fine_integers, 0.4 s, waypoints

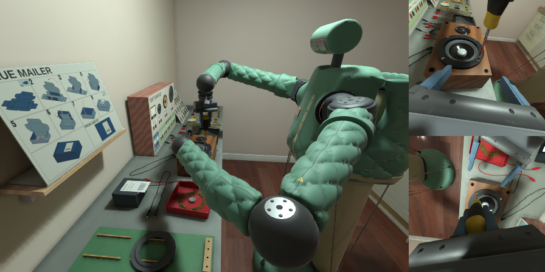R 620 24 1102, 0 -1 -100, 91 42 -1, 29. L 640 103 984, -18 -83 -53, -98 22 0, 110. Base. Camera 495 952 1443, 13 -91 -40, -99 -14 1
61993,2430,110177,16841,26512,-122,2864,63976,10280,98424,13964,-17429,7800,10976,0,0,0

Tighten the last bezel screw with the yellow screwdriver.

61962,2379,110836,12973,28610,-137,1898,63976,10274,98423,13960,-17425,7804,11000,-2,2,1
